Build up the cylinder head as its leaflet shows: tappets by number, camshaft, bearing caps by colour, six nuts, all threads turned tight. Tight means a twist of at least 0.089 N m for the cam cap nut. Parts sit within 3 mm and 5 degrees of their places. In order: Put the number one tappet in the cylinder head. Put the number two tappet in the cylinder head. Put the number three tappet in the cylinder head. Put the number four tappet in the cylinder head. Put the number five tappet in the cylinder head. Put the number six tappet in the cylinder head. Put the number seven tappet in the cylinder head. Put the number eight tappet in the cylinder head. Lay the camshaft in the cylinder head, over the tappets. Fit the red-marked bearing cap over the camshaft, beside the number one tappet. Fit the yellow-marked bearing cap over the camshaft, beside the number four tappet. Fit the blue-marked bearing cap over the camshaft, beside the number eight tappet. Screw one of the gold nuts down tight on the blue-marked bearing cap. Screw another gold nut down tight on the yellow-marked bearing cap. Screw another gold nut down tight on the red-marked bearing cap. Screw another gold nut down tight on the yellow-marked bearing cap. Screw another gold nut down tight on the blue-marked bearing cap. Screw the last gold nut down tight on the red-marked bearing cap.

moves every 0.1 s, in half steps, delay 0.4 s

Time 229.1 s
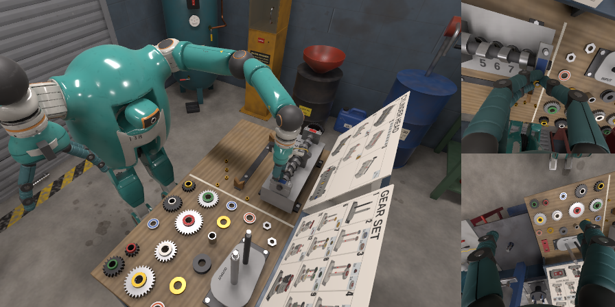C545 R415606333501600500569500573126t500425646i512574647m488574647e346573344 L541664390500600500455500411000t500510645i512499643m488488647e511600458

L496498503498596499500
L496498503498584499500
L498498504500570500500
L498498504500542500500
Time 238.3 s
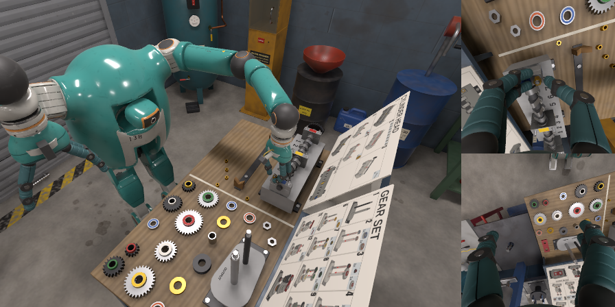C545 R415605333501600500569500573126t500425646i512574647m488574647e346573344 L538663390500600500436500577017t500518645i512484646m488483646e512601460

L468502527502400501500e514480537
L468514527500396500500
L467520529500394500500
L467522529502392501500
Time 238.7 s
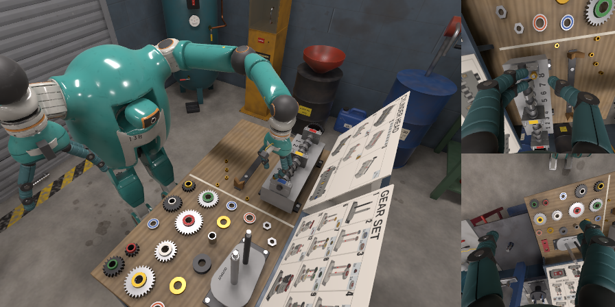C545 R415605333501600500569499573126t500425646i512574647m488574647e346573344 L536657392500600499421500561032t500525645i512476647m488476646e513597463

L468520527502392501500
L466520526500394500500
L466522526500394500500e504484524
L467522529500394500500
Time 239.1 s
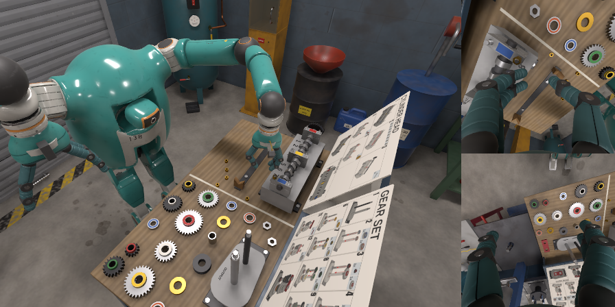C545 R415606333501600500569499573126t500425646i512574647m488574647e346573344 L528659397501600499401500489034t500526645i512475647m488475646e516593471

L465520528500392500500
L466520526500392500500
L466522526501394503500
L468522527501394503500e499486513
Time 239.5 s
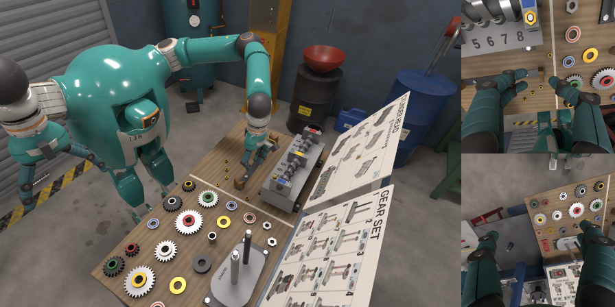C545 R415605333501600500569499573126t500425646i512574647m488574647e346573343 L521664403501600500439500421034t500526645i512475647m488475646e517591477

L468522527500394500500
L465524528501392498500
L467532529502392501500
L468538527500394500500
